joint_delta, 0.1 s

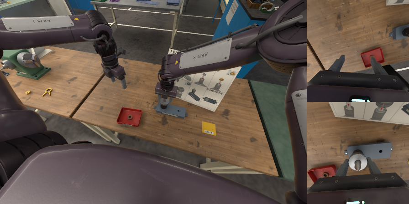R joints 120 -12 -139 84 -36 34 -170, 492 51 959, 0 0 -100, -1 -100 0, 56. L joints 126 55 -128 102 -79 17 112, 478 321 1048, 0 0 -100, -34 -94 0, 80. Torso joints 778. Base. Camera 125 22 1477, 54 15 -83, 26 -96 0

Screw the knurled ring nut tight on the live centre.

R471524543488431479687490 L500500500499500500500500 B500500500
